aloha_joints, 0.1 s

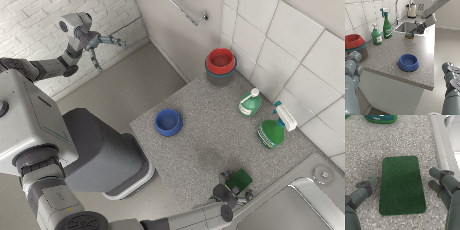R joints -26 130 -19 86 -127 -19 -16, 586 -620 30, 75 6 -66, 7 -100 0, 86, tips 0 -52 146, 12 50 147, -12 51 147. L joints 29 31 -5 125 -92 73 -119, 451 66 273, 29 -91 -28, -95 -30 -3, 126, tips 0 75 145, 12 -74 147, -12 -74 147. Torso joints 257. Camera 461 -587 891, 8 40 -91, 82 -54 -17
[0.512, 0.534, -0.092, 2.182, -1.598, 1.275, -2.074, 1.00, 0.000, 0.075, 0.145, 0.012, -0.074, 0.147, -0.012, -0.074, 0.147, -0.460, 2.270, -0.338, 1.503, -2.216, -0.334, -0.283, 0.68, 0.000, -0.052, 0.146, 0.012, 0.050, 0.147, -0.012, 0.051, 0.147, 0.257]

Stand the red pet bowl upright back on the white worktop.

[0.512, 0.535, -0.092, 2.183, -1.598, 1.275, -2.074, 1.00, 0.000, 0.075, 0.145, 0.012, -0.074, 0.147, -0.012, -0.074, 0.147, -0.456, 2.275, -0.342, 1.504, -2.216, -0.337, -0.279, 0.75, 0.000, -0.057, 0.145, 0.012, 0.055, 0.146, -0.012, 0.055, 0.147, 0.257]
